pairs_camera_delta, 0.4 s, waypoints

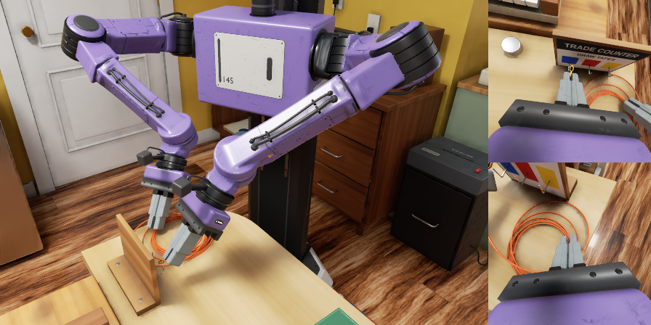R -195 135 886, -22 97 -11, -94 -17 30, 5. L -128 173 733, -54 84 8, -55 -42 72, 4. Camera 581, 0 -86 -50

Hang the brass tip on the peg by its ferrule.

R: position x=+0 y=+0 z=+0 rotation rx=-0.1 ry=+0.0 rz=+0.0 grip=+1 | L: position x=+2 y=+4 z=-1 rotation rx=-0.1 ry=+0.0 rz=-0.1 grip=-3
